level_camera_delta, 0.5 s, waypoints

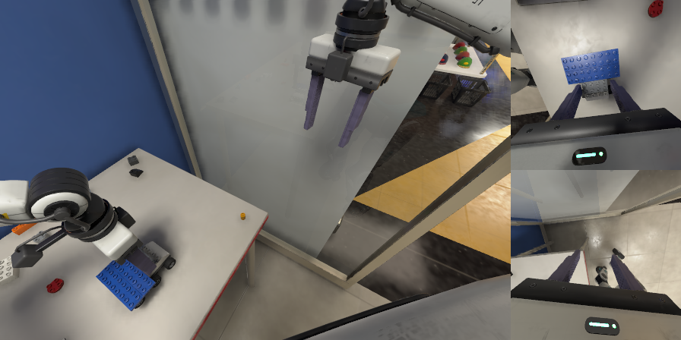R 153 257 354, 0 100 0, 71 0 -71, 76. L -279 492 169, 0 100 0, -85 0 53, 70. Base. Head -15 47. Camera 565, 0 73 68, 100 0 0

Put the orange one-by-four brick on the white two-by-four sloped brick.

R500500500 L413476524493539506516 B500500500 E501500
